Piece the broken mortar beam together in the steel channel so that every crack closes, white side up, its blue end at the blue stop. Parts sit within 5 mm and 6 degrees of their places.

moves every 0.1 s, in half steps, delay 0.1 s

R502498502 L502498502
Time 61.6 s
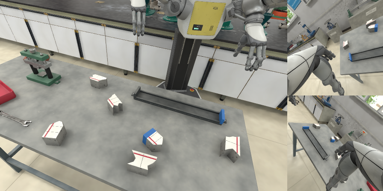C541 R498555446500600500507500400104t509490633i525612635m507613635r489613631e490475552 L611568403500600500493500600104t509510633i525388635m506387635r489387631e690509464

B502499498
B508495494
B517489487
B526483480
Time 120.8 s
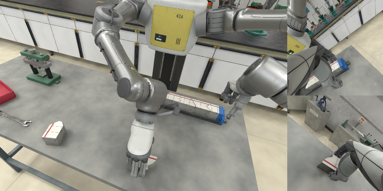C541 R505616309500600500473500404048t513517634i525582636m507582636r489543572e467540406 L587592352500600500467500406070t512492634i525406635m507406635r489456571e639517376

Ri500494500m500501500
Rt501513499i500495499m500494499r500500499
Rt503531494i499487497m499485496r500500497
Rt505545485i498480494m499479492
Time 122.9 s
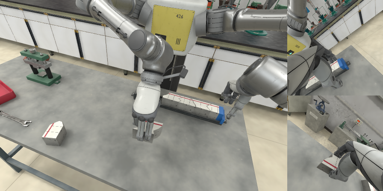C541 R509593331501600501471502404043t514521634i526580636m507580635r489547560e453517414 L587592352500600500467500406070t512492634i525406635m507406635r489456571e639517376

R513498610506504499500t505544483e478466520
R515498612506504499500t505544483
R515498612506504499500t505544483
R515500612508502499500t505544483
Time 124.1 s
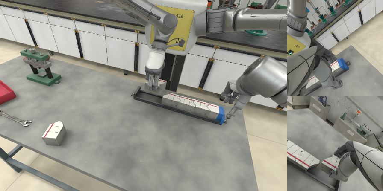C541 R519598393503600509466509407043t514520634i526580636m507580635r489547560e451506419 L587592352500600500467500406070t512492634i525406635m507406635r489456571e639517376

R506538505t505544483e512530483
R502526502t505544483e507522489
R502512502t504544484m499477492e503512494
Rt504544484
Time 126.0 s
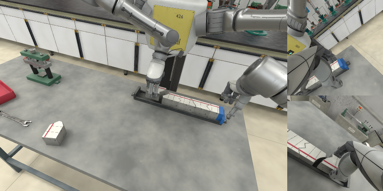C541 R521610393504599511463512408043t514521634i526580636m508580635r489547560e454513415 L587592352500600500467500406070t512492634i525406635m507406635r489456571e639517376

R500512502t505544483
R498506500498500500500t505544483
R498500496t505544483
R500500498494500501500t505544483
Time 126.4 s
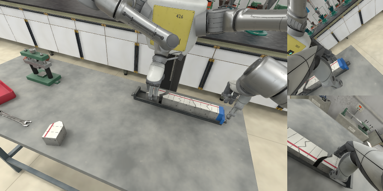C541 R521613392504599510463511408043t514520634i526580636m508580635r489547560e454515414 L587592352500600500467500406070t512492634i525406635m507406635r489456571e639517376

R506502501489500505500t505544483
R510502503487500505500t505545483
R514502503487500505500t505545483
R514500503490500503500t505545483
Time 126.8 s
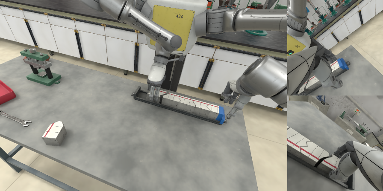C541 R523614392501600503463503407043t514520634i526579635m508580635r489547560e459515412 L587592352500600500467500406070t512492634i525406635m507406635r489456571e639517376

R510500503t505545483
R508498503t505545483
R506498503t505545483
Rt505545483
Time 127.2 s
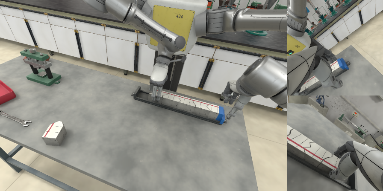C541 R525614392501600501463501407043t514520634i526579635m508580635r489547560e463516411 L587592352500600500467500406070t512492634i525406635m507406635r489456571e639517376

Rt505545483
Rt505545483
Rt505545483
Rt505545483
R500502502t502524495i498488498m499488497
Rt500499500i500499500m500499500
Ri500501500m500501500
R500504502
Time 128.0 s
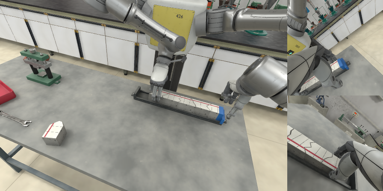C541 R525614392501600500463501407046t513518634i526580636m507581636r489547560e463516411 L587592352500600500467500406070t512492634i525406635m507406635r489456571e639517376

Rt500501500i500501500m500501500
Rt500500499i500501500m500501500
Rt499497500i500505500m500505500
Rt499493500i500508500m500508500r500498505
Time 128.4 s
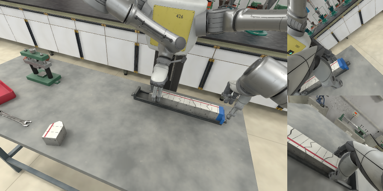C541 R525615392501600501463501407050t513517634i526583636m507584636r489547560e463516410 L587592352500600500467500406070t512492634i525406635m507406635r489456571e639517376

Rt499492500i500510500m500510500
Rt499493500i500509500m499509500r500499506
R500490504i500505500m499505500r500499506
R500474504t500499500i500501500m500501500r500499505
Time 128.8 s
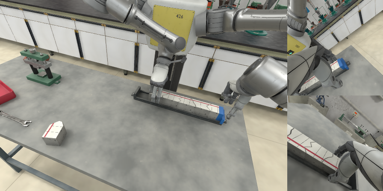C541 R525615392501600501463501407069t512509634i526594636m507594636r489545566e463516411 L587592352500600500467500406070t512492634i525406635m507406635r489456571e639517376

R498452502m500499500
R492426497500502500500r500499502
R477416490500508500500
R447432472500518500500
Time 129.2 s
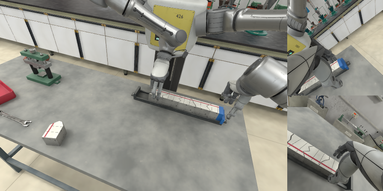C541 R523601391501600501461501408069t512508634i526594636m507594636r489543571e459507415 L587592352500600500467500406070t512492634i525406635m507406635r489456571e639517376

R420460456500526500500
R403482444500532500500
R399494441500534500500
R399500443500534502500e452510521
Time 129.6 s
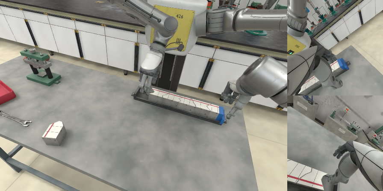C541 R508596382501600501445501417069t512508634i526594636m507594636r489543571e445505422 L587592352500600500467500406070t512492634i525406635m507406635r489456571e639517376

R399498443500534502500e458508520
R399498443498534502500
R399498443498534502500
R399500443498534502500
